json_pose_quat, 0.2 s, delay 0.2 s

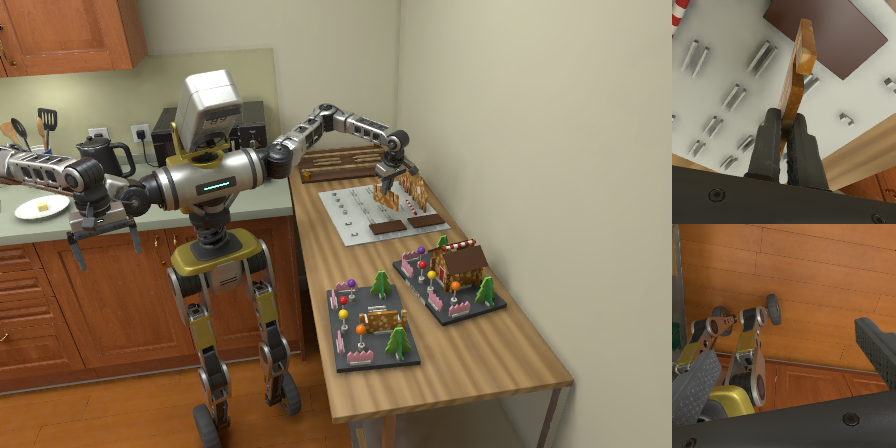R 288 -319 302, 0 0 -100, 0 -100 0, 110. L 120 598 143, -24 -3 -97, 14 -99 -1, 7. Base. Camera 1355 -323 914, -75 43 -51, 51 86 -3
{"right": {"position": [0.288, -0.319, 0.302], "rotation": [0.000, 1.000, 0.000, 0.000], "gripper": 0.110}, "left": {"position": [0.120, 0.598, 0.143], "rotation": [0.004, 0.990, 0.068, -0.124], "gripper": 0.007}, "base": [0.000, 0.000, 0.000]}

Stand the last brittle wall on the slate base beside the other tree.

{"right": {"position": [0.288, -0.319, 0.301]}, "left": {"position": [0.197, 0.537, 0.161], "rotation": [0.017, 0.980, 0.155, -0.122], "gripper": 0.006}}
